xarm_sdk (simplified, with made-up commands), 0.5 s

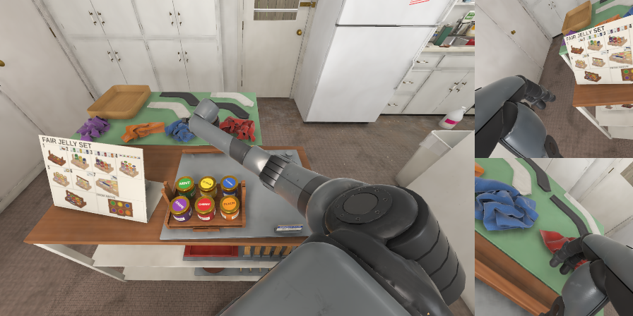R 744 -326 146, -2 -1 -100, 83 -55 -1, 71, tips 16 3 123, 28 90 124, 6 91 124, -13 40 66. L 421 421 443, -1 0 -100, -100 0 1, 96, tips 17 13 122, 29 -106 123, 6 -107 125, -18 -107 121. Base. Head -35 46. Camera 122 -46 691, 57 -40 -72, -57 -82 0
right.set_servo_cartesian([744.3, -326.0, 146.4, -179.4, 0.8, 56.5])
right.set_gripper_position(631)
right.move_thumb(16.5, 2.9, 123.5)
right.move_index(27.5, 90.3, 124.4)
right.move_middle(5.6, 90.9, 124.4)
right.move_ring(-13.1, 40.3, 66.4)
left.set_servo_cartesian([420.7, 421.0, 442.6, 179.7, 0.0, -90.0])
left.set_gripper_position(850)
left.move_thumb(16.8, 12.6, 122.0)
left.move_index(29.1, -106.0, 123.5)
left.move_middle(5.6, -106.9, 124.6)
left.move_ring(-18.0, -107.0, 121.0)
base.move(0.0, 0.0, 0.0)
head.move(-34.7, 46.1)

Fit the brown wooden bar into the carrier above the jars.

right.set_servo_cartesian([740.7, -325.8, 149.7, -179.6, 0.7, 56.6])
right.set_gripper_position(636)
right.move_thumb(16.6, 2.8, 123.4)
right.move_index(27.1, 90.5, 124.4)
right.move_middle(5.6, 90.7, 124.4)
right.move_ring(-13.2, 40.4, 66.2)
left.set_servo_cartesian([415.7, 421.0, 444.6, 180.0, 0.0, -90.0])
base.move(19.4, 0.0, 0.0)
head.move(-34.7, 46.0)
